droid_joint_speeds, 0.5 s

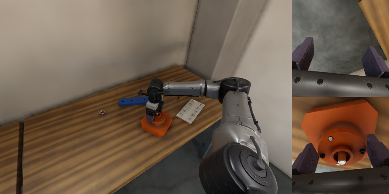R joints 108 109 -118 110 -99 81 16, 276 -612 945, 0 0 -100, -23 -97 0, 94. L joints 101 27 -86 96 101 -98 71, 517 82 1158, 0 0 -100, 0 -100 0, 94. Torso joints 357. Base. Head -75 40. Camera 182 -82 1516, 20 -74 -65, -97 -26 0

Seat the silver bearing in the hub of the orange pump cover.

[0.00, -0.04, 0.09, -0.01, 0.05, 0.06, -0.02, 0.00, 0.00, 0.00, 0.00, 0.00, 0.00, 0.00, 0.00, 0.00, 0.000, 0.000, 0.000, 0.000, 0.00, 0.00]
